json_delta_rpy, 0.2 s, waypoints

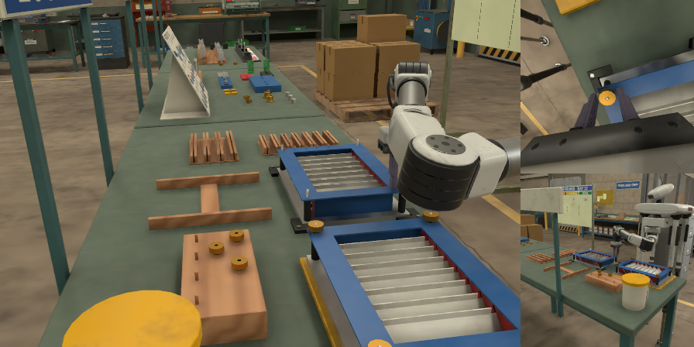R 472 -216 84, 0 0 -100, 100 -8 0, 35. Base. Camera 897 719 488, -11 -93 -36, -99 13 -3

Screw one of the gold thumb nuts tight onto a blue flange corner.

{"arm": {"rotation": {"roll": 0.0, "pitch": 0.0, "yaw": 27.6}}, "base": {"forward": 0.1, "left": -0.3, "turn_left": 0.0}}
